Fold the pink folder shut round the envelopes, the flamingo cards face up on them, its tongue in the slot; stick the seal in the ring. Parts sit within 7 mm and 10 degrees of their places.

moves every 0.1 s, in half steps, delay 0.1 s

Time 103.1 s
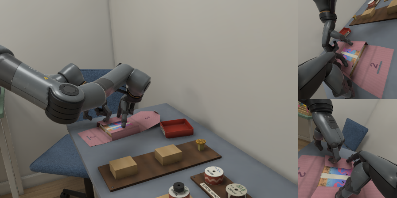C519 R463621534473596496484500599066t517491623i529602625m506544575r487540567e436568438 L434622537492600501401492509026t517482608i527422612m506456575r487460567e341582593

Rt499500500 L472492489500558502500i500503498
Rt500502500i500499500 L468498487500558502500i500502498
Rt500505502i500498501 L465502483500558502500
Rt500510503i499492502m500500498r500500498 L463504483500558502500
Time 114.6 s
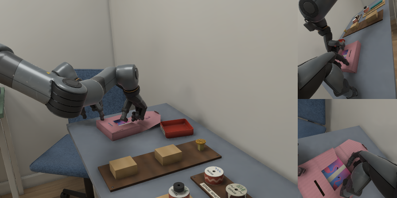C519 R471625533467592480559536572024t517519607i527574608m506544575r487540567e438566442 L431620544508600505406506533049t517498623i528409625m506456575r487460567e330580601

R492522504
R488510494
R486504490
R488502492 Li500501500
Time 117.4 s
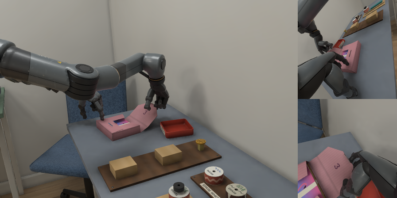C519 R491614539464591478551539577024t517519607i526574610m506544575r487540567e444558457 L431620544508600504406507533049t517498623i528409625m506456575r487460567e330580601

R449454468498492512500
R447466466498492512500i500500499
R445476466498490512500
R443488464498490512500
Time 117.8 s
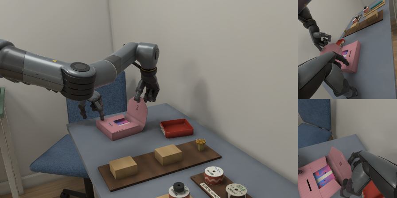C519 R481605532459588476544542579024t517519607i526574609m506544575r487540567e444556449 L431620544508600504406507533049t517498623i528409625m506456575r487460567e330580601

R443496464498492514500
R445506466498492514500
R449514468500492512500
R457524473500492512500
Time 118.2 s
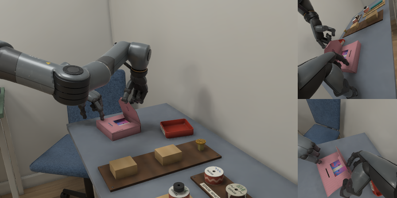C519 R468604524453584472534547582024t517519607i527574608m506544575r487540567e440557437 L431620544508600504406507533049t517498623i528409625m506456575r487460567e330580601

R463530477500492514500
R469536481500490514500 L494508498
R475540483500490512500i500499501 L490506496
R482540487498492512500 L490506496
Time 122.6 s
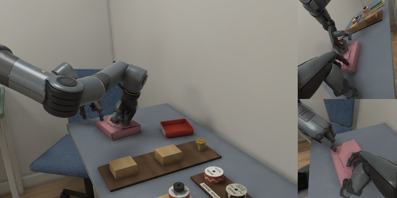C519 R457619517445577467518549585023t517519607i526573608m506544575r487540567e437562434 L431620543509600504406507533049t517498623i528409625m506456575r487460567e330580601

R500510498i500502501
hold
Ri500503501
hold
R500506498
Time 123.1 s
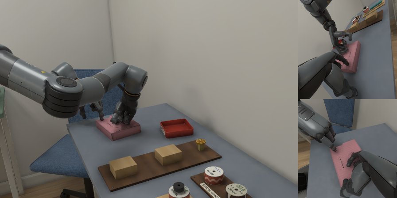C519 R457620517445577468518548586023t517519607i526573608m506544575r487540567e437562434 L431620543509600504406507533049t517498623i528409625m506456575r487460567e330580601

R500498498
R500490498i500504501 Li500500501
R500482500i500503501
R502478502i500499500
R502486502 Li500499500
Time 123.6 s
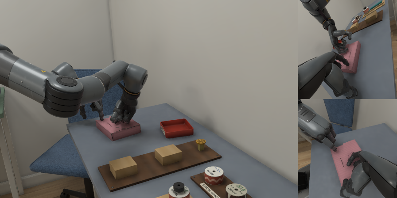C519 R456617516445577467518549585025t517519607i527577610m506544575r487540567e437561433 L431620543509600504406507533048t517498623i527410626m506456575r487460567e330580601

hold
R502500500 Li500499499
hold
hold
Li500499500
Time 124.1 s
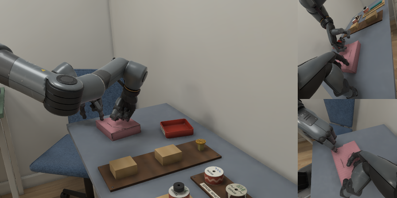C519 R457616516445576467518550585024t517519607i527575609m506544575r487540567e438561433 L431620544509600504406507533049t517498623i528409625m506456575r487460567e330580601

R502496500t500497501i500502500 L500502504
R514474494502506492500 L488478514
R529454483505514482500t500497500 L475450527
R551460468505516480500 L453440544
R569482458505516482500 L436452556
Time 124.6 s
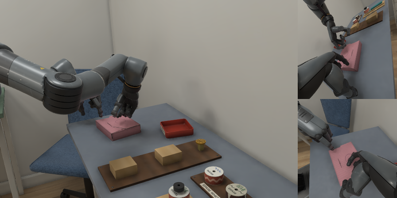C519 R462610514449582472527546584028t517516608i527576609m506544575r487540567e437556428 L427613548508600505406506533049t517498623i528408625m506456575r487460567e325576606

R583496455505514482500 L438466558
R587502453505514480500 L450474550
R587502453505516480500 L471484527
R585502453505516480500 L490494508
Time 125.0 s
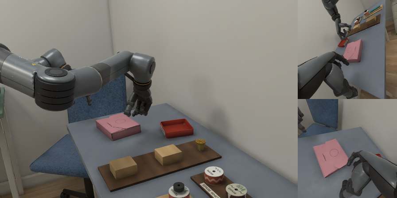C519 R479609505459589481542538582028t517516608i527577609m506544575r487540567e435553423 L415606559508600505406506533049t517498623i528408625m506456575r487460567e312569612

R585500453505516480500
R585502453505514480500
R583504453503514480500
R583502455503516480500e498496496
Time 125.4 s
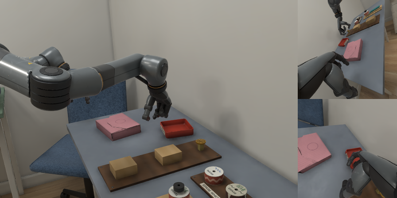C519 R498609495470595488556528578028t517516608i527577609m506544575r487540567e434552421 L415606559507600505406505533049t517498623i528408625m506456575r487460567e312569612

R583504455505516480500e500494498
R583508455505514478500e500502502
R583514455505514478500
R581518455505516480500
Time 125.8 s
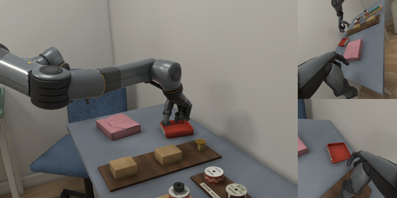C519 R514610487482598494567517572028t517516608i527577609m506544575r487540567e434552421 L415606559507600505406505533049t517498623i528408625m506456575r487460567e312569612

R577520459505514480500
R569518464503512482500
R553516472504510486500
R539510481502508490500
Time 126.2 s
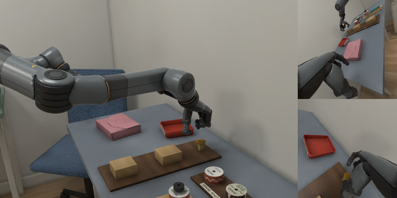C519 R531615478495600499576505565028t517516608i527577609m506544575r487540567e435555425 L415606559507600505406505533049t517498623i528408625m506456575r487460567e312569612

R522506489500504494500
R506500498500502496500
hold
R498500500
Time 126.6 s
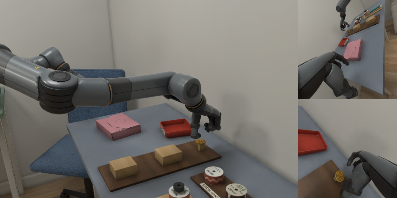C519 R536616475500600500578501562028t517516608i527577609m506544575r487540567e436557427 L415606559507600505406505533049t517498623i528408625m506456575r487460567e312569612

hold
hold
R496518502
R490536502
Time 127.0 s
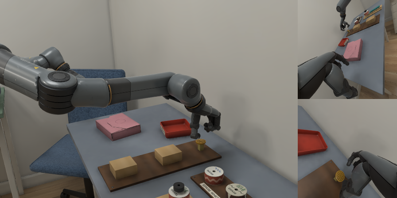C519 R536617475500600500579500562028t517516608i527577609m506544575r487540567e436557427 L415606559507600505406505533049t517498623i528408625m506456575r487460567e312569612

R490538500
R494526500502500500500
R496512500
R498504502
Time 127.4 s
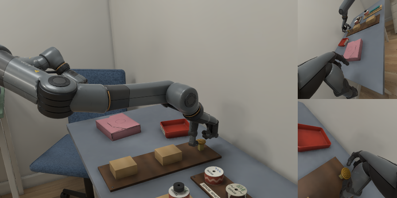C519 R535623475500600500579500562028t517516608i527577609m506544575r487540567e435560427 L415606559507600505406505533049t517498623i528408625m506456575r487460567e312569612

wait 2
Rt500503500i500497500
Rt500505500i500495500
Ri500495500
Rt500504500i500495500
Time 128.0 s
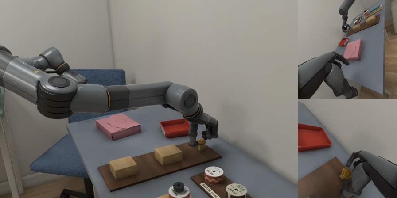C519 R535624475500600500579500562022t517519608i526572609m506544575r487540567e435560427 L415606559507600505406505533049t517498623i528408625m506456575r487460567e312569612

Ri500495500
Rt500502500i500495500
Rt500503500i500495500
Rt500499499i500499499
Rt500501499i500497498m500500499r500500499
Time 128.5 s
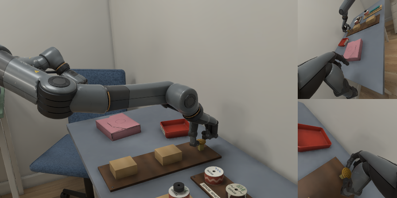C519 R535623475500600500579500562018t517521607i526567609m506544575r487540567e435560427 L415606559507600505406505533049t517498623i528408625m506456575r487460567e312569612

Rt501504498i500495497m500500497r500500497
R498496500
R496480502t500504500m500500497r500500497
R488464508500498500500i500495499m500500497r500500497
R463462527500496500500t500503499m500500497r500500497
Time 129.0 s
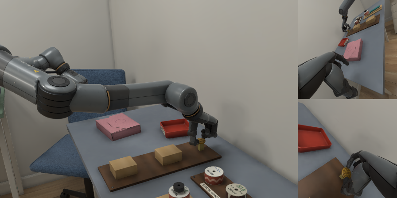C519 R534621476500600500578500562016t517523608i526567608m506544571r487540563e435558425 L415606559507600505406505533049t517498623i528408625m506456575r487460567e312569612

R436470548500496500500t501505498i500493498m500500497r500500497
R422484559500496500500t501506498i500492498m500500497r500500497e479484459
R418492563500496500500e483486469
R418498563500496502500t501506497m500500497r500501498
